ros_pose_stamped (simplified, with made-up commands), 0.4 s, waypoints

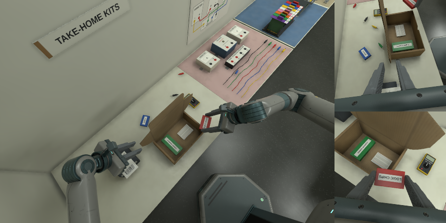R 560 -130 137, 46 22 -86, 43 -90 0, 79. L 702 206 203, 0 -56 -83, -100 0 0, 32. Base. Camera 483 179 867, 33 -27 -90, -71 -70 -5
right_pose: {position: {x: 0.5601, y: -0.1296, z: 0.1369}, orientation: {x: -0.940, y: -0.215, z: -0.259, w: 0.057}}
right_gripper: {position: 0.0790}
left_pose: {position: {x: 0.7024, y: 0.2061, z: 0.2034}, orientation: {x: 0.677, y: -0.675, z: 0.208, w: 0.206}}
left_gripper: {position: 0.0323}
base: {forward: 0.0000, left: 0.0000, turn_left: 0.000}

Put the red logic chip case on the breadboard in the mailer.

right_pose: {position: {x: 0.5920, y: -0.0757, z: 0.1332}, orientation: {x: -0.881, y: -0.389, z: -0.247, w: 0.109}}
right_gripper: {position: 0.0751}
left_pose: {position: {x: 0.7023, y: 0.2059, z: 0.2035}, orientation: {x: 0.677, y: -0.675, z: 0.208, w: 0.206}}
base: {forward: 0.0001, left: 0.0002, turn_left: 0.000}
